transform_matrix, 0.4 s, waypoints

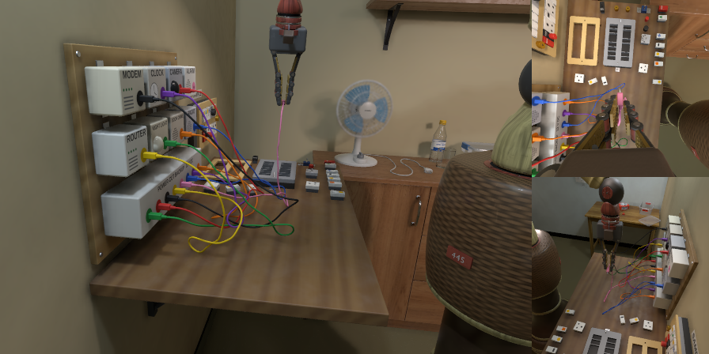R 433 -439 318, -8 -18 -98, -93 37 1, 11. Base. Camera 859 451 405, -38 -87 -31, -92 38 4
matrix: -0.362 -0.929 -0.078 0.433 -0.911 0.370 -0.180 -0.439 0.196 0.006 -0.981 0.318; gripper: 0.011
base: 0.000 0.000 0.000

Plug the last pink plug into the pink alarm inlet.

matrix: 0.294 -0.954 0.054 0.479 -0.936 -0.299 -0.186 -0.455 0.194 0.004 -0.981 0.347; gripper: 0.000
base: 0.000 0.000 -0.001
